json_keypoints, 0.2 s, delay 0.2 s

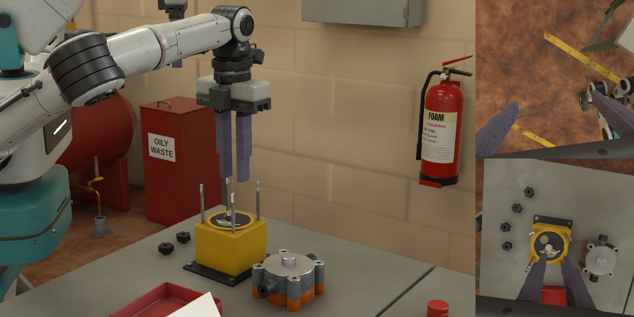R 485 -142 185, 0 0 -100, 77 -64 0, 28. L 351 445 296, 0 0 -100, 0 -100 0, 128. Camera 484 -1299 572, 1 95 -30, 100 -1 -2
{"right": {"points": [484.9, -142.1, 305.1, 467.1, -127.3, 185.0, 503.8, -157.6, 185.2]}, "left": {"points": [350.5, 444.8, 415.7, 350.6, 370.7, 295.8, 350.6, 518.7, 295.7]}}

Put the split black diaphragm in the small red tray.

{"right": {"points": [476.9, -131.1, 263.9, 458.3, -115.6, 144.0, 495.0, -145.9, 143.8]}, "left": {"points": [350.7, 444.8, 415.7, 350.7, 370.7, 295.8, 350.7, 518.7, 295.7]}}
